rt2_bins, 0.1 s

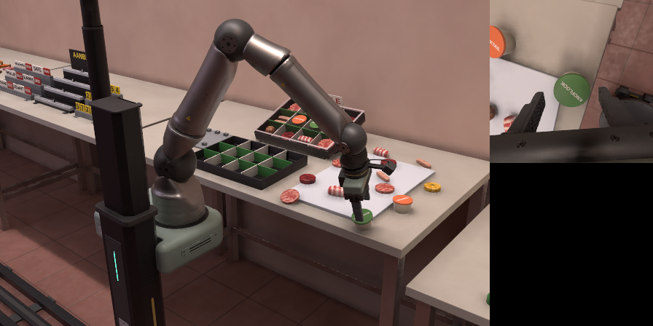R 315 -420 77, 34 1 -94, -88 -34 -32, 70. Base. Camera -831 -1109 762, 66 64 -39, 69 -72 -3

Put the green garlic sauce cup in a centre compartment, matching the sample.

0 129 128 127 128 128 128 93 128 128 128
